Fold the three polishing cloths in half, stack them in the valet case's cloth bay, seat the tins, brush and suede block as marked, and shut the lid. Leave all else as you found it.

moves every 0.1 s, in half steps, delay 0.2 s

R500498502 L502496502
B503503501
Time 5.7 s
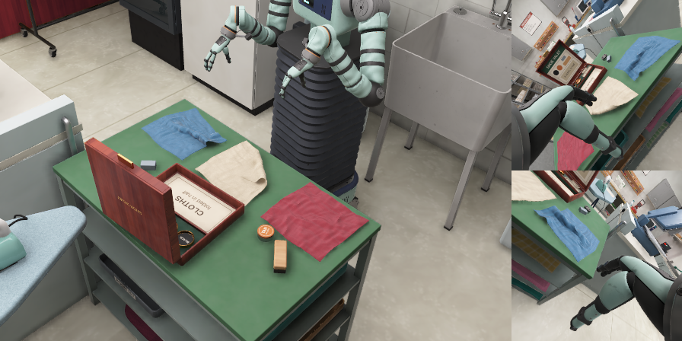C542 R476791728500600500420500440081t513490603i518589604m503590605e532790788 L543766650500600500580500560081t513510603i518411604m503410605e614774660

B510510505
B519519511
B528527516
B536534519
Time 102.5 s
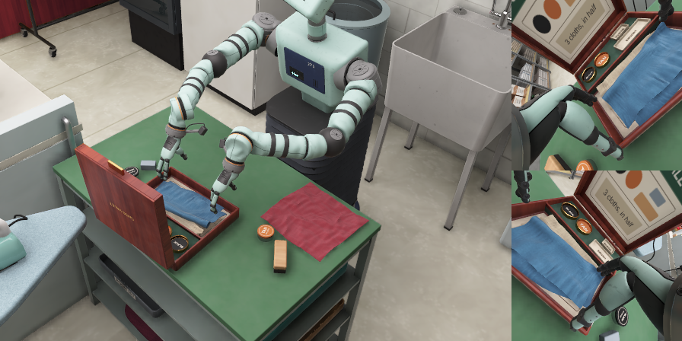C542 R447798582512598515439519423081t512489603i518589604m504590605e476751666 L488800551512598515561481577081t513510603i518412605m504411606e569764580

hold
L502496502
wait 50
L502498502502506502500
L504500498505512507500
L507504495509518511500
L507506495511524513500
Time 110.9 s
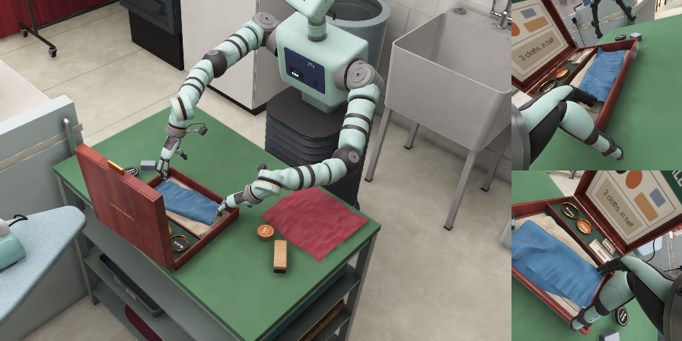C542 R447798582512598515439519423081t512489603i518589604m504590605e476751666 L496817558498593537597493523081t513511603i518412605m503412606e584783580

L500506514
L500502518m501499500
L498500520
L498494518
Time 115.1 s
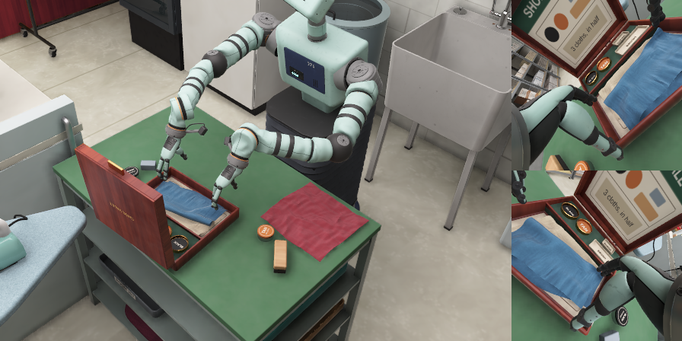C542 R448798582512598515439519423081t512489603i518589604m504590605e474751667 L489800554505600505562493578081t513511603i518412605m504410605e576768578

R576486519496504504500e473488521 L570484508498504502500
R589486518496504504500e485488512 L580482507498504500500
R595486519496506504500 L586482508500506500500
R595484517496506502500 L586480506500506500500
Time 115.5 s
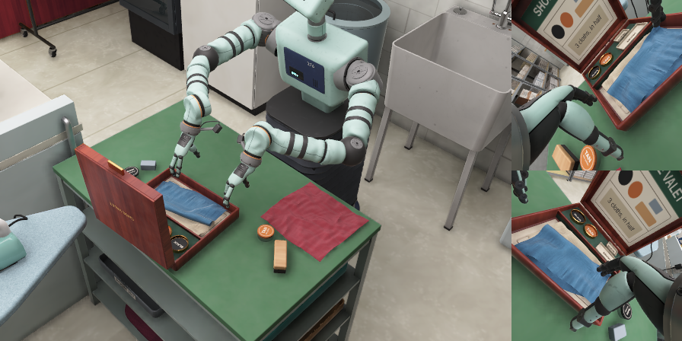C542 R462795585509599512436515424081t512489603i518589604m504590605e467749673 L502798555503600504564495576081t513511603i518412605m504410605e591768574

R595482517496504502500 L586480506500504500500
R595482519496504504500 L588480508498504500500
R595484519496506504500 L588480508498506502500
R595484517498506504500 L586480508500506502500
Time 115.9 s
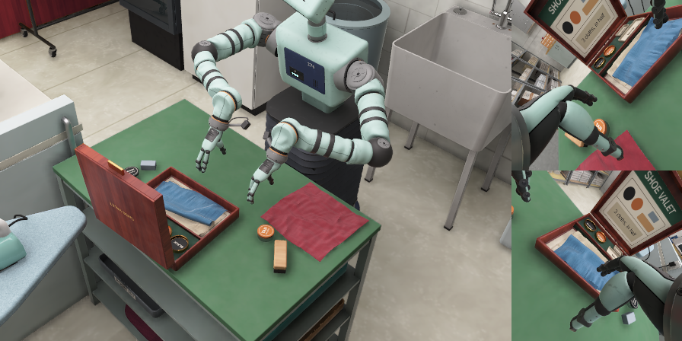C542 R481793587507599508433511426081t512489603i518589604m504590605e468746673 L519795556503600503567496574081t513511603i518412605m504410605e606766573

R595484517498506504500 L586480508500506500500
R595484517496504504500 L586480508500506500500
R593484518496504504500 L586482506500504500500
R585486518496504504500 L580482507500504500500
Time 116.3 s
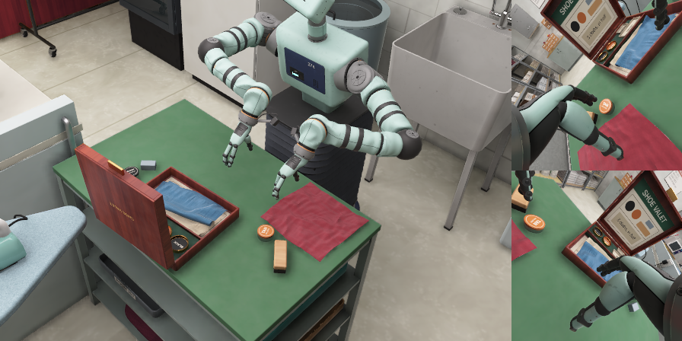C542 R505790591503600504430505429081t512489603i518589604m504590605e477738667 L540791557501600501571499571081t513511603i518412605m504410605e633756578

R575486514496504504500 L570482508498504500500
R555488512498504502500 L550486506
R535492510 L532490504500502500500
R516496504 L516494502
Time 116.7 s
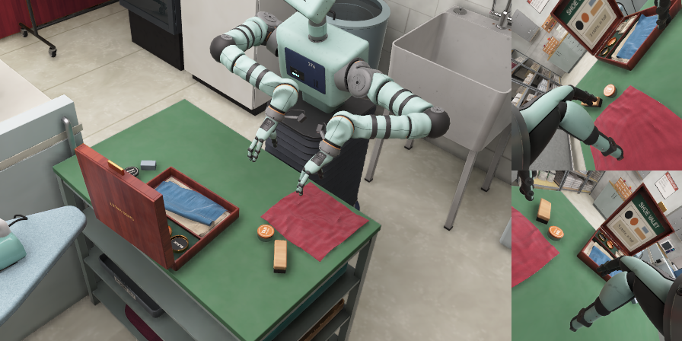C542 R521788594500600501427501431081t512489603i518589604m504590605e485734663 L555788558500600500573500569081t513511603i518412605m504410605e646743585

R506498503500500500500 L506496503
hold
hold
hold
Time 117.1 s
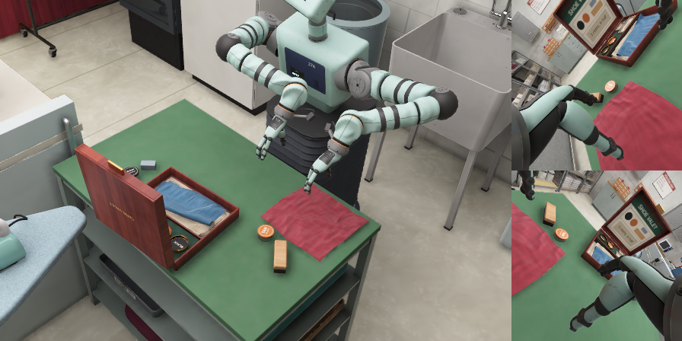C542 R526787594500600501427500432081t512489603i518589604m504590605e488732661 L559787558500600500573500568081t513511603i518412605m504410605e648732590

hold
hold
R497496506
R495496506
hold
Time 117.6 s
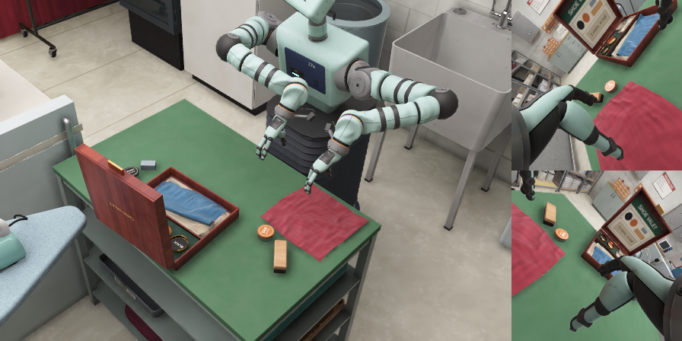C542 R526787595500600501427500432081t512489603i518589604m504590605e488732661 L559787558500600500573500568081t513511603i518412605m504410605e649732590

hold
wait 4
B500502500
B500510500
B499525501
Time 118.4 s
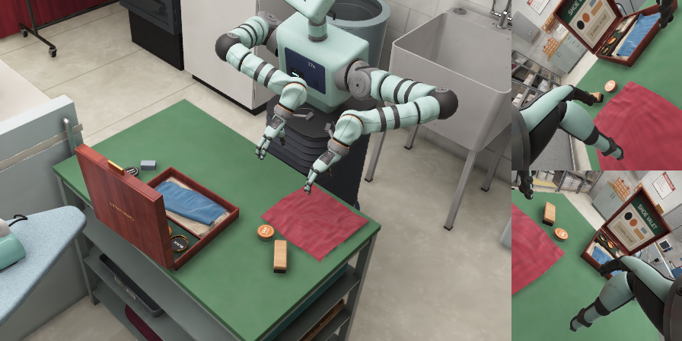C542 R525787595500600501427500432081t512489603i518589604m504590605e488732662 L559787558500600500573500568081t513511603i518412605m504410605e649732590

B498540502
B497548502
B497550501
L504496502 B497546501
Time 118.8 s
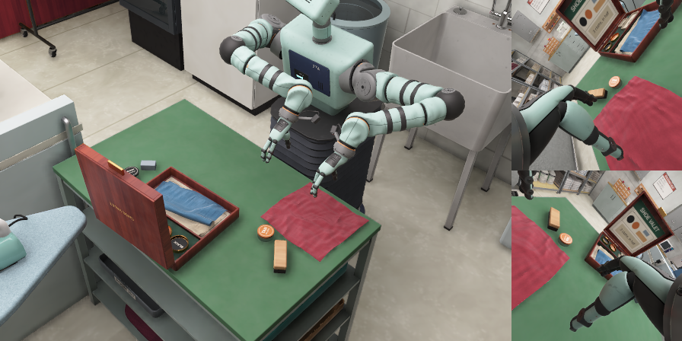C542 R532787589501600500427501432081t512489603i518589604m504590605e496732654 L566786552501600499573500568081t513511603i518412605m504410605e656732584

R493496509 B498535501
B499519501
hold
hold
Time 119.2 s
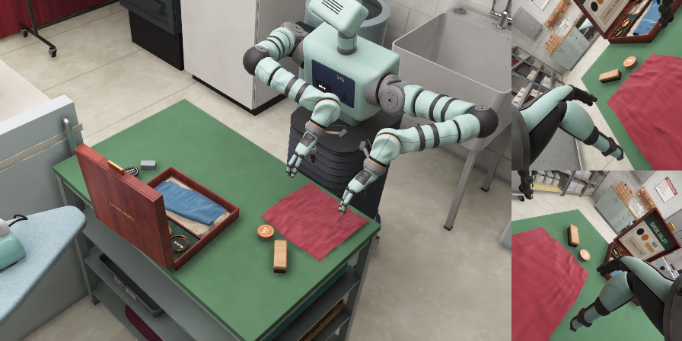C542 R550787574499600501427500431081t512489603i518589604m504590605e510732642 L584787537500600500573500568081t513511603i518412605m504410605e672733571

hold
hold
hold
hold
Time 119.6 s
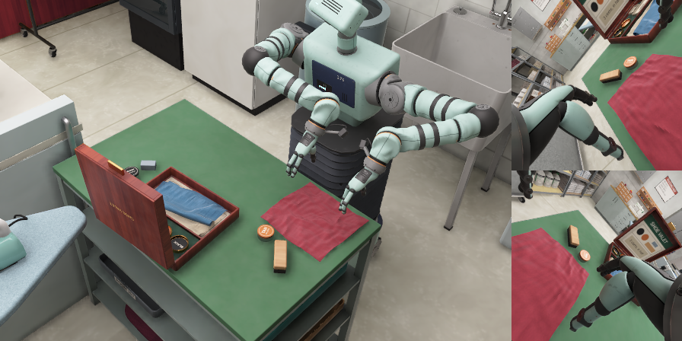C542 R548787575500600500427500431081t512489603i518589604m504590605e511732641 L583786538501600500573500568081t513511603i518412605m504410605e673733570

hold
R497496506498500500500
hold
hold
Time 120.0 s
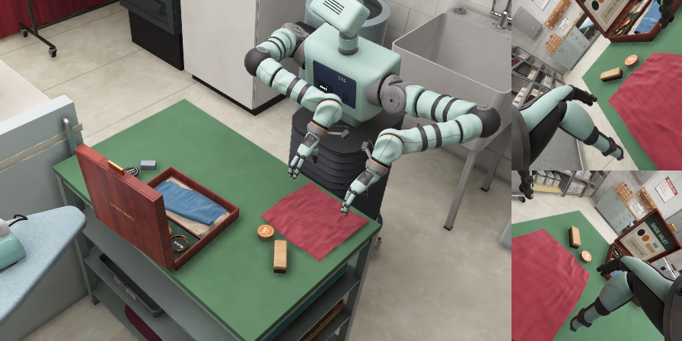C542 R550787574500600500427500431081t512489603i518589604m504590605e512732640 L584787537500600500573500569081t513511603i518412605m504410605e673733570

hold
hold
hold
hold
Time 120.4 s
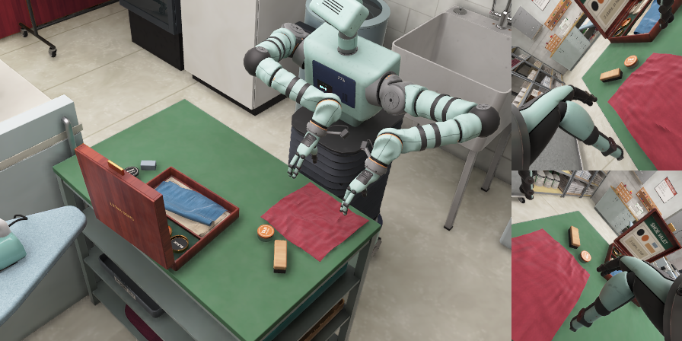C542 R550787574500600500427500431081t512489603i518589604m504590605e512732640 L584787537500600500573500569081t513511603i518412605m504410605e673732570

hold
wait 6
R494512501t500504501i500496501m500497500 L498512502t500496501i500503501m500504500
R488530501t500508502i500495501m500499500 L492530501t500493502m500502500
R482550498t500512503i500493502m500497500 L486548498t500488503i500506502m500503501
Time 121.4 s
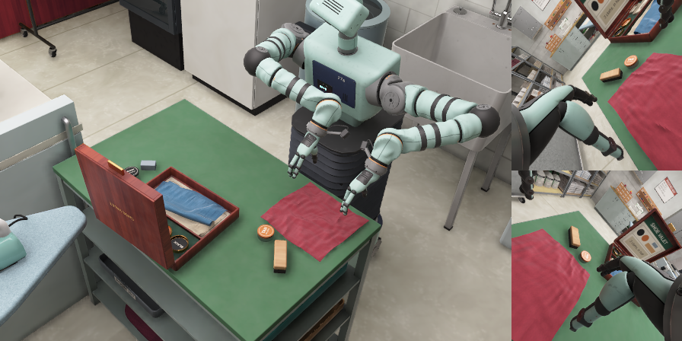C542 R550787574500600500427500431081t512489603i518589604m504590605e512732640 L584787537500600500573500569081t513511603i518412605m504410605e673732570

R476564497t500501500i500499500m500497500 L482564498t500499500i500501500m500502500
R472574497i500501500 L478574498498498502500
R472578497498498502500t500496499 L478578498
R476574497 L480574500
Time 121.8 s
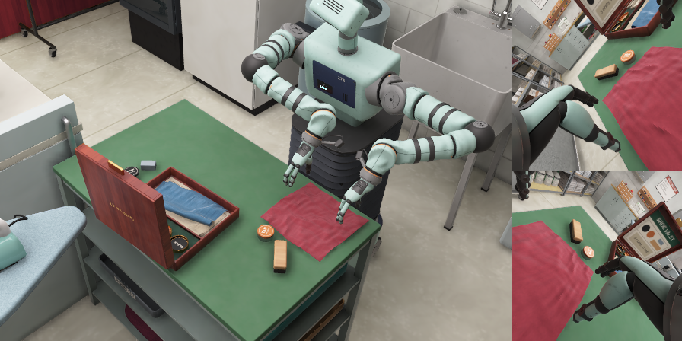C542 R546798573500600500427500431075t513498605i518583606m504587605e509739640 L581798537500600500573499569074t513502605i518417606m504414606e671746566

R482564500 L486564500t500501500i500496499
R492548503 L494548501
R498534504 L500534504
R500522502 L502522504
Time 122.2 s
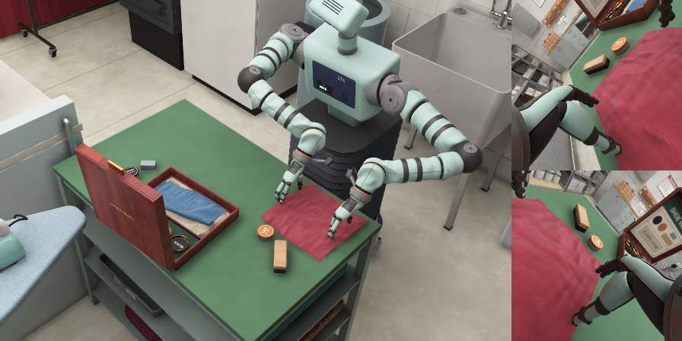C542 R540815572499600500428499431079t513494604i518585605m504585605e507751640 L577815536500600500572500569077t513506604i518418606m504415605e667763563

R500516502 L500514502
R500506502 L500506502
hold
Lm499500500
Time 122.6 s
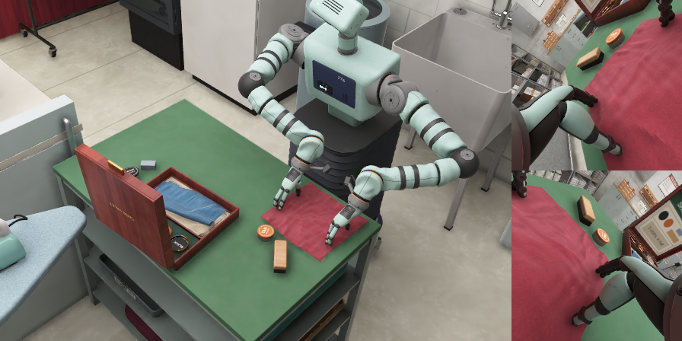C542 R540821572499600499428499431079t513494604i518585605m504585605e508755640 L577821536500600499572501569079t513507604i518415606m504415605e667768564

Rm499500500
Rt500504500i500498500m499497500 Lt500496500m500503500
R500502502t500509500i500492500m500491500 L500502502t500491500i500506499m500509500
Rt500513500i500489499m500487500 Lt500487501i500510500m500513501
R502502504t500514501i500489500m500487501 Lt500486501i500511500m500513501
R502504504t500501501i500495500m500487501 L502504504t500488500i500512500m500500501
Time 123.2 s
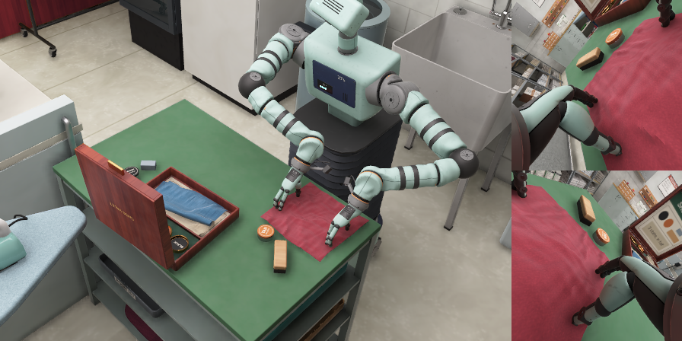C542 R540822572499600499428499431074t513496604i518581605m504583605e508755640 L577821536500600499572501569073t513503604i518418606m504417605e667768564

Rt500501500m500499500 Lt501483500m500506500
R500506502t501520500i500489500m500494500 Lt502465495i500519499m500514499
Rt502538494i499478497m500488499 L500506500t504451486i499527494m500521497
Rt504550487i499471493m500483498 Lt505453484i499526493m500520497
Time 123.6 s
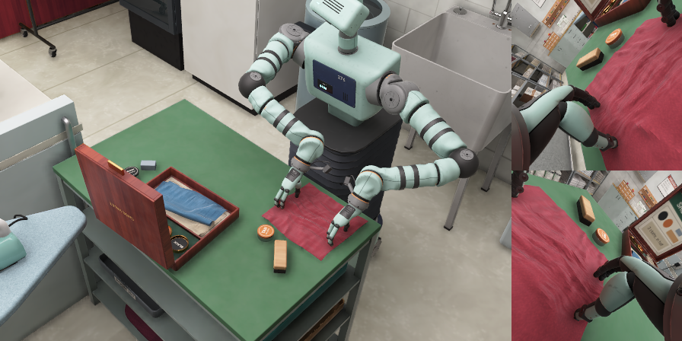C542 R540821572499600499428498431063t513500605i518573605m504577605e508755640 L577821536499600499572501569060t512497604i518429605m503420605e667768564

Rt504548484i499476492m500483497 L498506498500500502500t504471487i500518494m500518497
Rt503531487i500484495m500484497 Lt501492497i500509497m500514498
Rt498472505i501520504m500503502 L504502504t500499501i500506499m500511500
Rt498461506i501525503m499508503 Lt499504503i500502500m500507500
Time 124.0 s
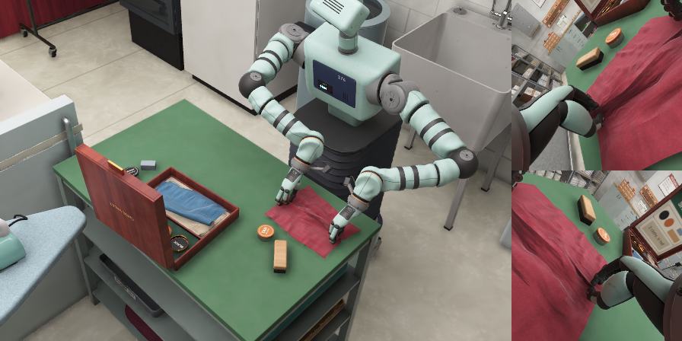C542 R540822572499600499428499431007t515537599i517549601m504564603e508756640 L576822535499600499572502569004t515460598i517450602m503437603e667768564

Rt498460505i501528502m499511503 Lt499508504i500500501m501506501
Rt499477501i501522500m499510502 Lt499509504i500499501
Rt499482500i500505500 Lt499507503i500498501
Rt499484499i500494500m500506501 Lt499505502
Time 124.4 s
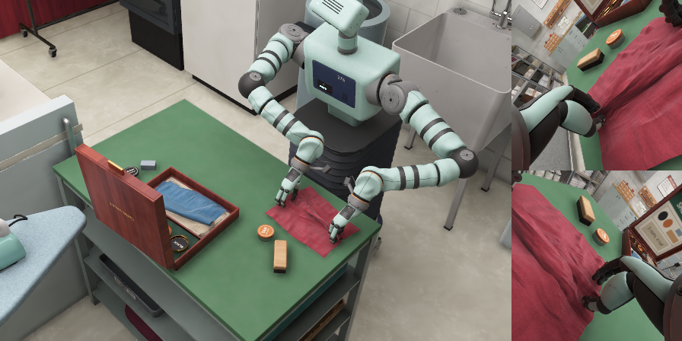C542 R540821572499600499428498431044t513515604i518574605m503567605e508755640 L576821535498600498572502569009t514466601i517449604m503439605e667768564

R500498502t499484499i499491500 L500498502500500500500
Ri500493500m500506501
Rt500495500 Lt500501500
R500498502t500502501
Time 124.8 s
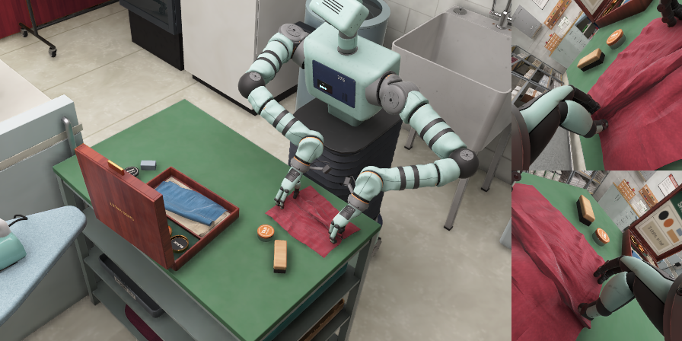C542 R540821571499600499428499431057t512501604i518571605m503569605e508755640 L576821535498600498572503569013t513470604i517448605m504442605e667768564

Rt500504501 Li500501500m500504499
R500498502502500498500t501496500i500508501m500513500 L502498502t500498500i500502500
R500496500507500491500t501489499i500514500m501520498 L500496502502500498500t500493498i500505499m500506499
R498494500512500485500t501483497i500516500m501527497 L500496500504500496500t501488496i500508497m500507498
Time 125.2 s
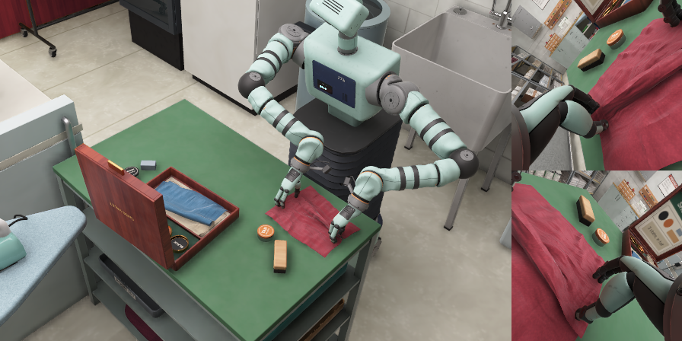C542 R540821571499600500428499431056t512501604i518569605m503571606e508755640 L576821535498600498572503569012t513471603i517448605m504443605e667768564

R498496502511500487500t500491498i500511499m501523496 L498496500502500498500t501489496m500505499
R498498502509500491500t500499500m500517496 Li500505498m500504499
R498498502t500503501m500510497
Rt500503501m500506499 Lt500493497i499506498
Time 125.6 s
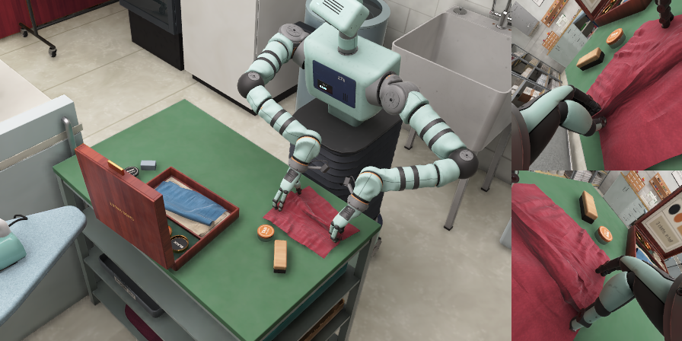C542 R540820571507600506428509431081t513487602i518586605m504592604e507755641 L576821535500600500572500569001t514465602i518452603m504449604e666768563

R500498504t500502501i499500500m500496502 Lt500492497
Rm500489504 Lm500501500
R502498504m499488503 Li500507498m500502500
Rm499487502
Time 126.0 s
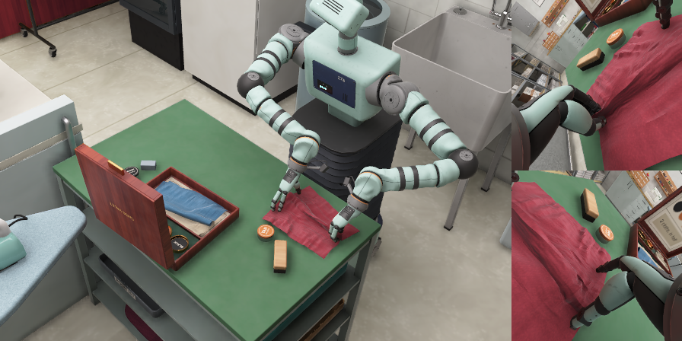C542 R540820571508599508428512431081t513490604i518587605m504599603e507755641 L576821535499600500572501569000t514464602i517452604m504451603e666768563

R503498506m499487502 Lt501492497
Rm500488502 Lt501491497i500508498
Rm500490502 Lm500502499
Rm500491501
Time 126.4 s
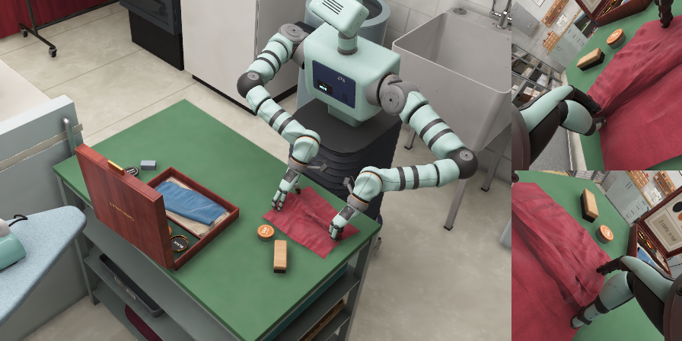C542 R540820571508599508428511431081t513491604i517587605m503591604e507755641 L576821535499600500572501569000t514464602i517452604m504452604e666768563

Lt500490496i499508497m500503499
hold
Rm500495501 Li499509497
Rm500496501 Lt501489496
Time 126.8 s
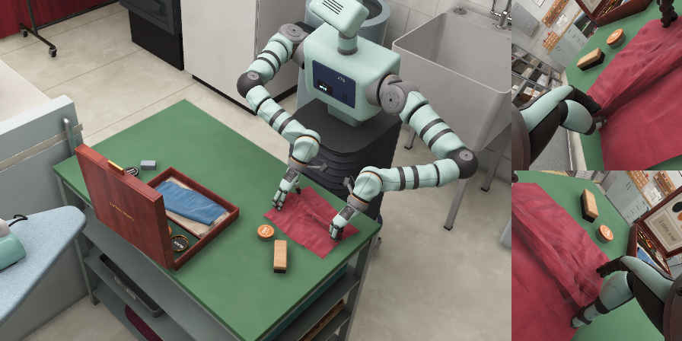C542 R540820572508599508428511431081t513491604i517587605m503585605e507755641 L576821535499600500572501569000t514465603i517453605m504454603e666768563

Rm500497501 L500498502
hold
Rm500497501 Lt501488495
Rm501498501
Li500510496
Rt500503501i500499501m500497501
R504498504498500500500t500507501i500495501m500495500 L500496502t500493497i500506497m500499500
R506494503496500504500m500496500 L498492502502500498500t499505500i500496499m500492501
R504494502495500506500i500495500 L498490500502500496500t499517502i500486501m500485502
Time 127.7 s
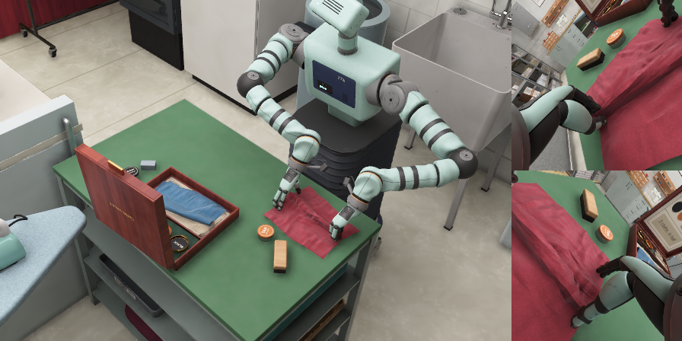C542 R540820572508599508428511431081t513493604i517586605m503586606e507755641 L576821535499600500572501569000t514465603i518453605m504454603e666768563

R502494504493500505500t500505501i500497501 L496490500505500494500t499520502i500484501m500485502
R502496504493500505500t499499500i501502500 L496492500507500495500m500490501
R500498504493500505500t500502500i500499500m500499500 L496494500505500494500i500495500
R502498504493500507500t500518501i500488501m500494500 L496496498505500494500
